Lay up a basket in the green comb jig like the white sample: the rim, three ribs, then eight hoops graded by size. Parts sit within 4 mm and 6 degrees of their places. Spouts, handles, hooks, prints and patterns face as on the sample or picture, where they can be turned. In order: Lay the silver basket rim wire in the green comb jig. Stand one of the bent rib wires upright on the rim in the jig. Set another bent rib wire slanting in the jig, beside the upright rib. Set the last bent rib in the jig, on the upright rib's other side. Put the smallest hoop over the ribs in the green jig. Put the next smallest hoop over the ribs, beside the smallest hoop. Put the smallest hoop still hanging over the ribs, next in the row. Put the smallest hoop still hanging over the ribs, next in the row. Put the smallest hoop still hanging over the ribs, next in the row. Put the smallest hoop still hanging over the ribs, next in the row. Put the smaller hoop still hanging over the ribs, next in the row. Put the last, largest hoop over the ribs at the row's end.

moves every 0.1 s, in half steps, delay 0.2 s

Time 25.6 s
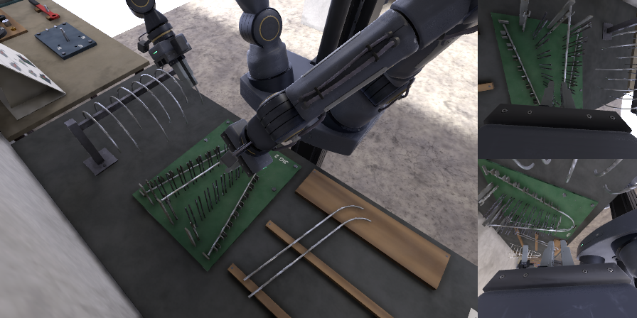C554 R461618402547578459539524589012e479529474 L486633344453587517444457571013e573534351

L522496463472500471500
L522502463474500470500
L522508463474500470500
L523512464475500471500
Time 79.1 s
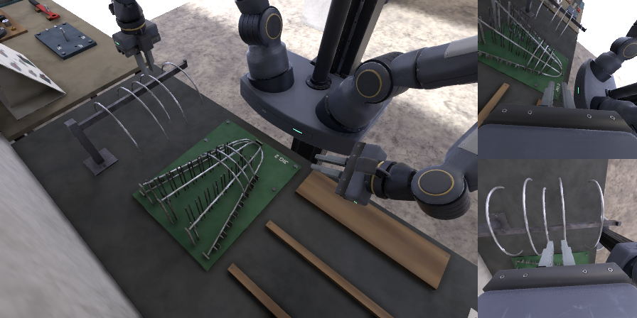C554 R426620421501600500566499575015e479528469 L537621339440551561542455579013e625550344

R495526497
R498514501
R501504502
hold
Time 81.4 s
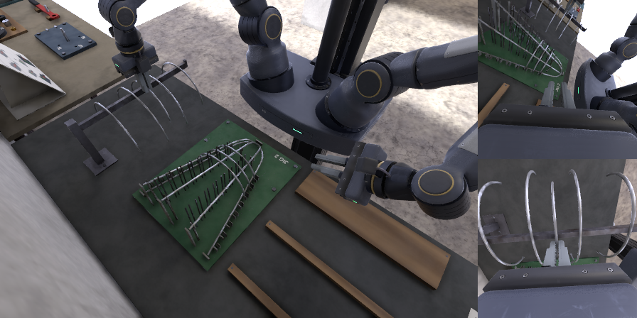C554 R422631416500600500566499575004e471532461 L537621339440551562542455579013e625550344

R538416470
R548418460
R556428446
R563446435
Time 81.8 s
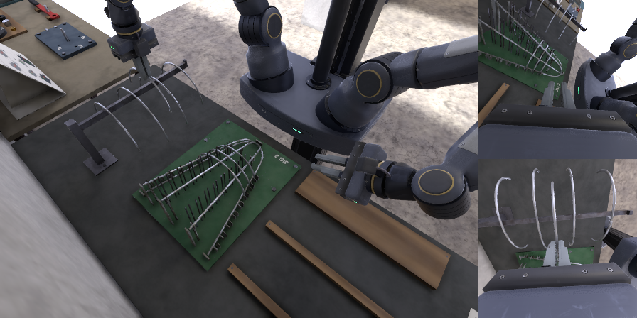C554 R428616411500600500566500575004e477529465 L537621339440551562542455579013e625550344

R567466427
R566484423
R568494418
R567498417
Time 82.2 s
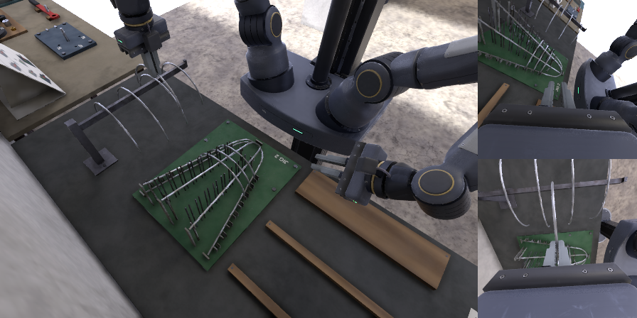C554 R441605397500600500566500575004e479528463 L537621339440551562542455579013e625550344

R567500417
R567500417
R567500420e496510440
R568500418e499514437
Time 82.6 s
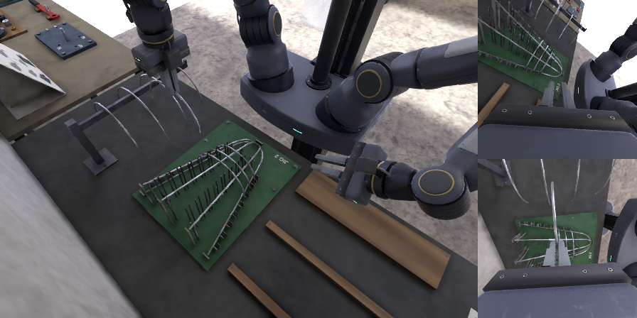C554 R455605378500600501566499575004e478529452 L537621339440551562542455579013e625550344

R565510421
R562526423
R554548432
R542572447
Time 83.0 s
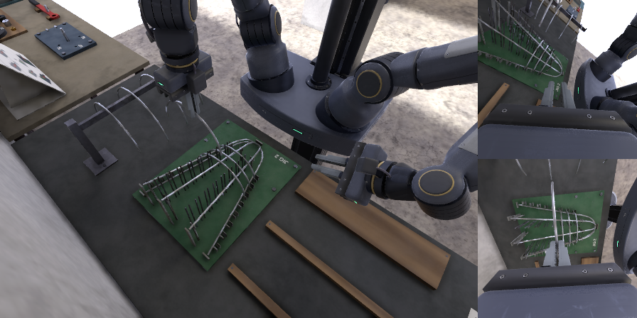C554 R470607360500600501566499575004e479531438 L537621339440551562542455579013e625550344

R528586468
R516596485
R506592495
R501578502
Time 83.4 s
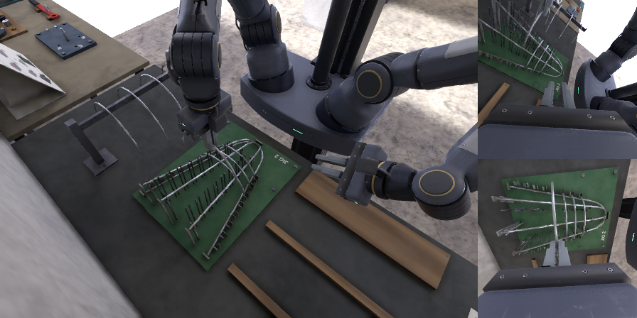C554 R477620350500600501566499575004e480536424 L538621339440551562542455579013e625550344

R500558503
R498540504
R498522504
hold
